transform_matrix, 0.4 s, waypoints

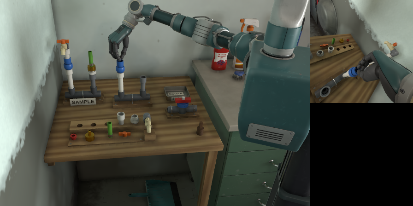R 648 -376 248, 0 0 -100, 57 82 0, 0, tips 16 40 123, 23 55 125, 6 55 125, -10 40 65, -21 39 59. Base. Camera 131 734 793, 25 -80 -54, -95 -32 3
matrix: -0.825 0.565 -0.003 0.648 0.565 0.825 -0.001 -0.376 0.002 -0.002 -1.000 0.248; gripper: 0.000; thumb: 0.016 0.040 0.123; index: 0.023 0.055 0.125; middle: 0.006 0.055 0.125; ring: -0.010 0.040 0.065; little: -0.021 0.039 0.059
base: 0.000 0.000 0.000

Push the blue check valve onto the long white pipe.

matrix: -0.825 0.565 -0.002 0.648 0.565 0.825 -0.002 -0.376 0.000 -0.003 -1.000 0.231; gripper: 0.005; thumb: 0.015 0.037 0.124; index: 0.024 0.057 0.125; middle: 0.006 0.057 0.125; ring: -0.010 0.040 0.066
